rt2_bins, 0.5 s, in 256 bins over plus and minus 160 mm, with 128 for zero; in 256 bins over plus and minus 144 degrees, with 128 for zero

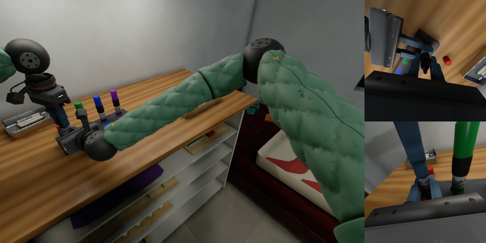R 608 399 57, 53 83 -18, 85 -53 0, 20. L 606 398 99, 0 0 -100, 39 92 0, 23. Base. Camera 148 5 437, 80 -1 -59, -1 -100 1

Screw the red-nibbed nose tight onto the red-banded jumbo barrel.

0 128 128 128 128 128 128 254 128 128 128 128 128 75 254 128 128 128
